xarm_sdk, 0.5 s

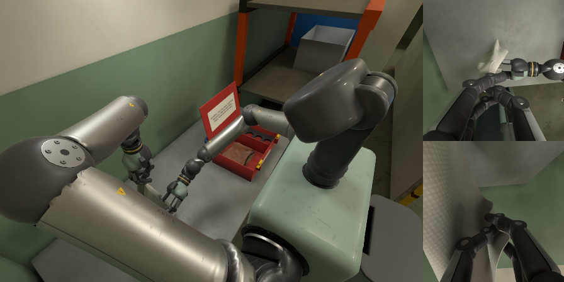R 497 125 229, -2 94 -34, -100 -2 0, 0, tips 0 2 142, 23 -7 143, 0 15 150, -23 -3 143. L 535 120 442, 0 1 -100, -17 -99 0, 0, tips 0 -6 140, 23 12 140, 0 -17 152, -23 6 140. Base. Camera 91 324 1016, 43 -59 -69, -81 -58 -1
right.set_servo_cartesian([497.1, 124.7, 228.5, 179.6, 70.4, -89.2])
right.set_gripper_position(0)
right.move_thumb(0.0, 1.8, 142.4)
right.move_index(23.0, -7.2, 142.8)
right.move_middle(0.0, 15.1, 149.6)
right.move_ring(-23.0, -3.0, 143.4)
left.set_servo_cartesian([534.6, 120.0, 442.0, -179.7, 0.2, -9.7])
left.set_gripper_position(0)
left.move_thumb(0.0, -6.4, 140.4)
left.move_index(23.0, 12.5, 140.1)
left.move_middle(0.0, -16.7, 151.8)
left.move_ring(-23.0, 6.3, 140.3)
base.move(0.0, 0.0, 0.0)

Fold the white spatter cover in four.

right.set_servo_cartesian([497.2, 120.0, 231.0, 180.1, 69.4, -88.7])
right.set_gripper_position(3)
right.move_thumb(0.0, 11.5, 136.5)
right.move_index(23.0, -7.4, 142.6)
right.move_middle(0.0, -2.1, 142.9)
right.move_ring(-23.0, -3.5, 143.2)
left.set_servo_cartesian([534.6, 121.3, 442.7, -179.7, 0.2, -6.7])
left.move_thumb(0.0, -20.5, 129.8)
left.move_index(23.0, 12.6, 140.1)
left.move_middle(0.0, 14.4, 137.9)
left.move_ring(-23.0, 6.5, 140.1)
